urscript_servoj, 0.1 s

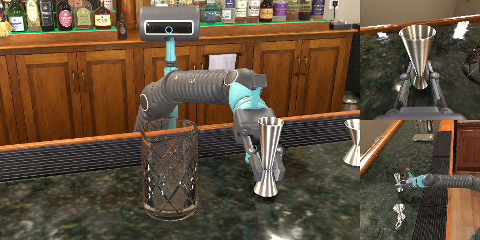R joints -17 20 57 -42 42 -137, 796 120 1032, 93 -18 -31, -19 -98 0, 20. Torso joints 138. Camera 1329 -164 1347, -90 23 -36, 25 97 0
servoj([-0.3016, 0.3468, 0.9881, -0.7267, 0.7347, -2.3915])
rq_move(201)
set_torso([0.138])

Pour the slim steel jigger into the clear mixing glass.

servoj([-0.2961, 0.3729, 0.8746, -0.6634, 0.7974, -2.4776])
rq_move(255)
